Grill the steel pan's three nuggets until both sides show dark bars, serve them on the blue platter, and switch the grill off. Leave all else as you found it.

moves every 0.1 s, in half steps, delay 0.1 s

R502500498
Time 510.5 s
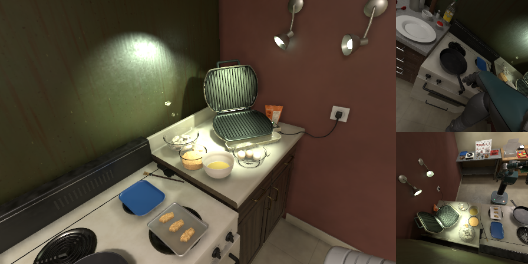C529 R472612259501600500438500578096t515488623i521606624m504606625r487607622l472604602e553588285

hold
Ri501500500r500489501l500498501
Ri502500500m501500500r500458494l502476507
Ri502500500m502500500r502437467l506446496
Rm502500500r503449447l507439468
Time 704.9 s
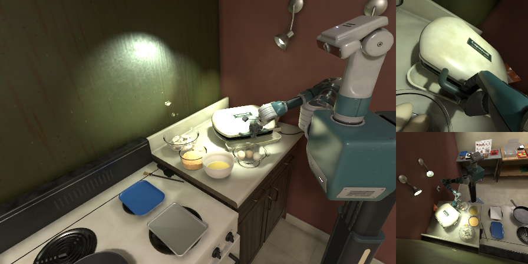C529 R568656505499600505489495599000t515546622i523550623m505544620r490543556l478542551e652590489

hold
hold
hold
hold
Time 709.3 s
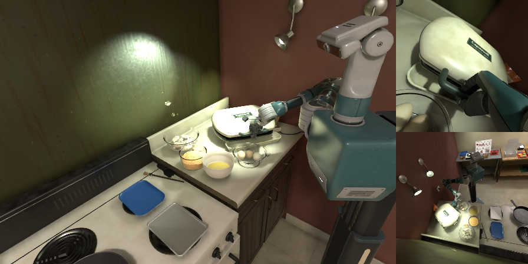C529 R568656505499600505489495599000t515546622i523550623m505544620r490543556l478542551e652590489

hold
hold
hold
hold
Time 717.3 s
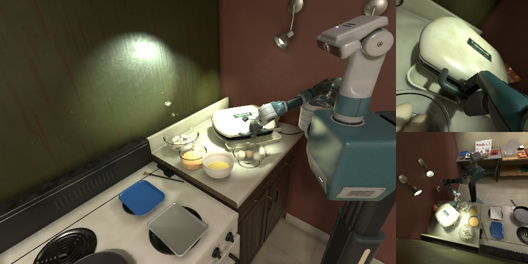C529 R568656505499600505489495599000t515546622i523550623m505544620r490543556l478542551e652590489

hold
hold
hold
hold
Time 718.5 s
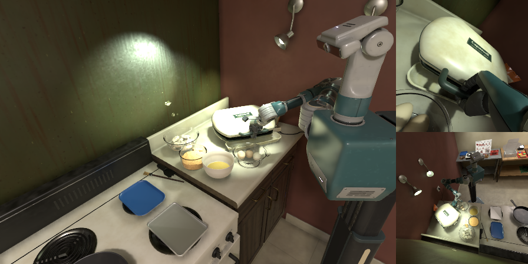C529 R568656505499600505489495599000t515546622i523550623m505544620r490543556l478542551e652590489

hold
hold
hold
hold
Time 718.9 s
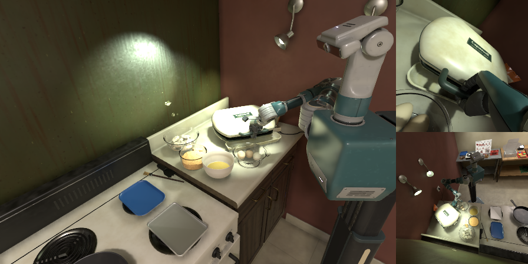C529 R568656505499600505489495599000t515546622i523550623m505544620r490543556l478542551e652590489

hold
hold
hold
hold
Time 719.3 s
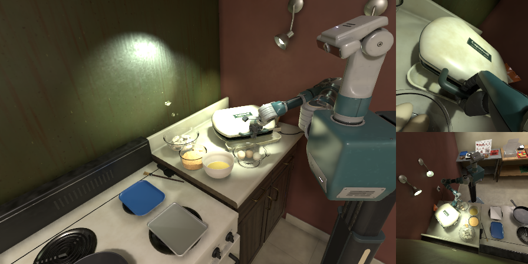C529 R568656505499600505489495599000t515546622i523550623m505544620r490543556l478542551e652590489

hold
hold
hold
hold
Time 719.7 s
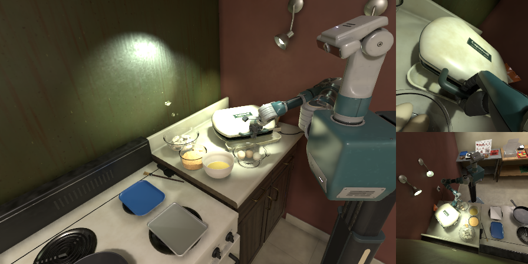C529 R568656505499600505489495599000t515546622i523550623m505544620r490543556l478542551e652590489

hold
hold
hold
hold
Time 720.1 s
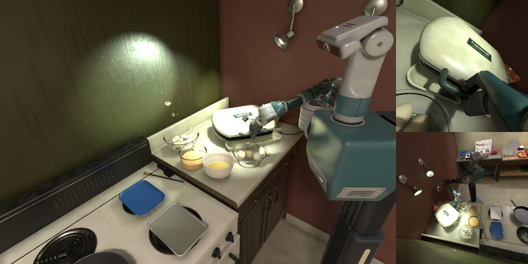C529 R568656505499600505489495599000t515546622i523550623m505544620r490543556l478542551e652590489

hold
hold
hold
hold
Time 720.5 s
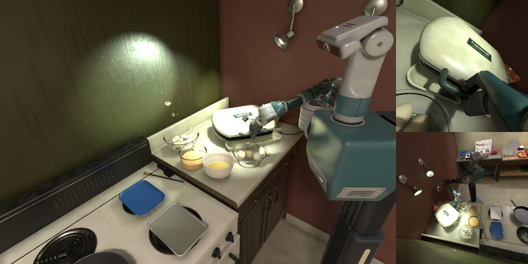C529 R568656505499600505489495599000t515546622i523550623m505544620r490543556l478542551e652590489

hold
hold
hold
hold
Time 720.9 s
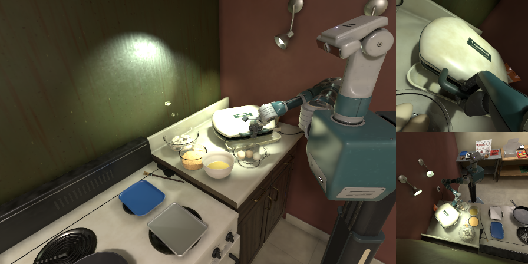C529 R568656505499600505489495599000t515546622i523550623m505544620r490543556l478542551e652590489

hold
hold
hold
hold
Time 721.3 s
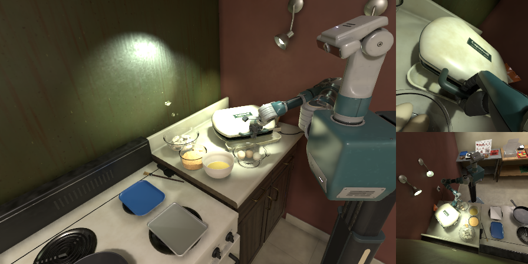C529 R568656505499600505489495599000t515546622i523550623m505544620r490543556l478542551e652590489

hold
hold
hold
hold
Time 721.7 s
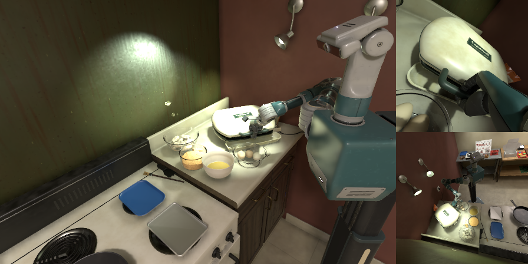C529 R568656505499600505489495599000t515546622i523550623m505544620r490543556l478542551e652590489

hold
hold
hold
hold
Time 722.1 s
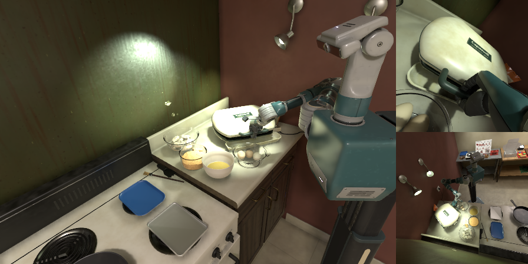C529 R568656505499600505489495599000t515546622i523550623m505544620r490543556l478542551e652590489

hold
hold
hold
hold
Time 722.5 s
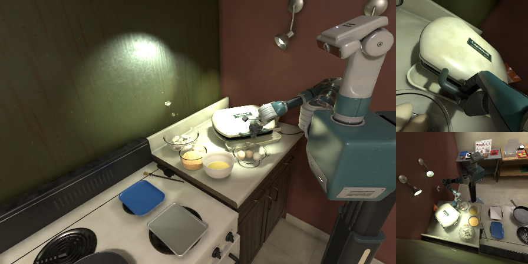C529 R568656505499600505489495599000t515546622i523550623m505544620r490543556l478542551e652590489

hold
hold
hold
hold
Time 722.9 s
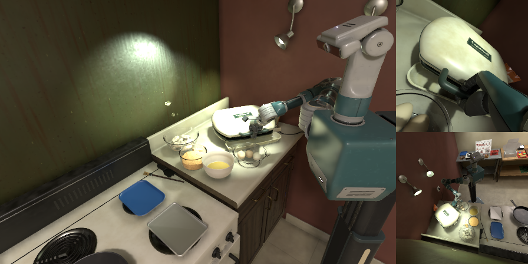C529 R568656505499600505489495599000t515546622i523550623m505544620r490543556l478542551e652590489

hold
hold
hold
hold
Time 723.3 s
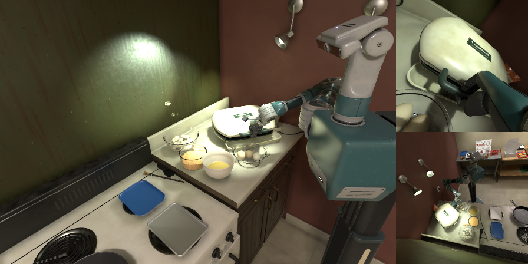C529 R568656505499600505489495599000t515546622i523550623m505544620r490543556l478542551e652590489

hold
hold
hold
hold
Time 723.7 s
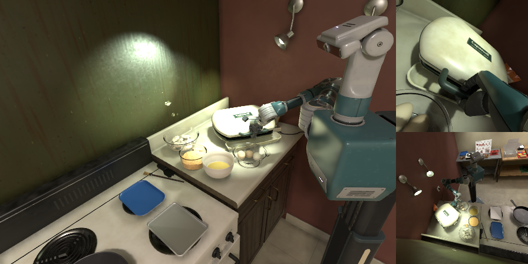C529 R568656505499600505489495599000t515546622i523550623m505544620r490543556l478542551e652590489

hold
hold
hold
hold
